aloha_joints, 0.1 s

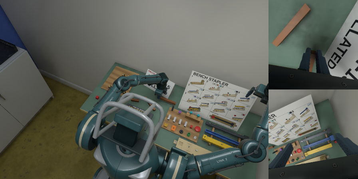R joints 125 55 -97 53 -90 102 -172, 531 -517 384, 29 -5 -96, -20 -98 -1, 110. L joints 95 -3 -122 48 117 -70 132, 576 8 46, 0 0 -100, 100 -4 0, 15. Torso joints 353. Base. Camera -215 -130 1203, 54 23 -81, 40 -91 1
[1.658, -0.049, -2.124, 0.830, 2.034, -1.229, 2.302, 0.13, 2.179, 0.961, -1.699, 0.918, -1.562, 1.783, -3.007, 1.00, 0.353, 0.000, 0.000, 0.000]

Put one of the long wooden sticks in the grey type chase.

[1.738, -0.025, -2.075, 0.868, 2.044, -1.303, 2.314, 0.00, 2.179, 0.962, -1.699, 0.918, -1.562, 1.783, -3.007, 1.00, 0.353, 0.000, 0.000, 0.000]
